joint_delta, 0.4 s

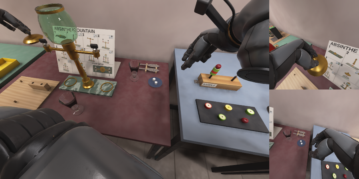R joints 85 55 -51 135 73 -87 99, 446 50 329, -4 31 -95, 100 9 -1, 24, tips 17 26 124, 25 67 125, 6 67 125, -13 41 67. L joints -45 76 68 83 71 -71 53, 313 816 305, 44 -11 -89, -24 -97 0, 12, tips 17 -31 123, 25 -59 125, 6 -60 124, -14 -43 56. Torso joints 512. Camera 115 41 541, 53 33 -78, 53 -85 0

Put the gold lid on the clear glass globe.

R499500499500499501500499t500499500i500500500m500500500r500500499 L494524635552537360481488t504476491i499514495m500510495r500501500
